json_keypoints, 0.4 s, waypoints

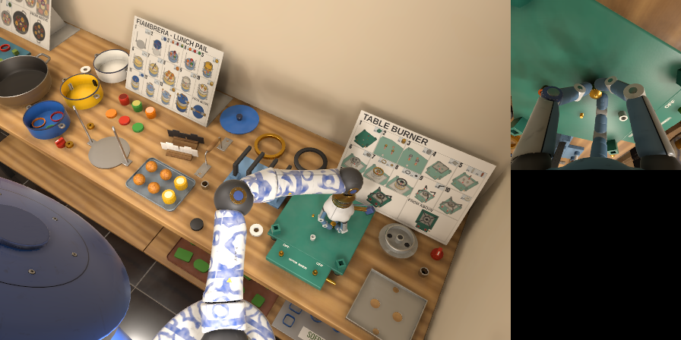R 579 -64 914, 0 1 -100, -99 13 0, 13, tips 0 -15 145, 15 -2 144, -2 13 143. Base. Camera -85 -156 2079, 50 29 -81, 50 -86 1
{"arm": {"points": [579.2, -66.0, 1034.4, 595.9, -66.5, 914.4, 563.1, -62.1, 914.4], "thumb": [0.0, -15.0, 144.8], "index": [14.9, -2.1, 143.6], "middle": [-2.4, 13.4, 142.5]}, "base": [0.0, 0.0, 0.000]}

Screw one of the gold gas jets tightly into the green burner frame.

{"arm": {"points": [579.8, -63.6, 1034.2, 598.5, -63.6, 914.0, 559.8, -58.7, 914.3], "thumb": [0.0, -20.1, 145.0], "index": [18.8, 2.3, 143.9], "middle": [-9.0, 15.1, 143.6]}, "base": [0.1, -0.2, 0.000]}
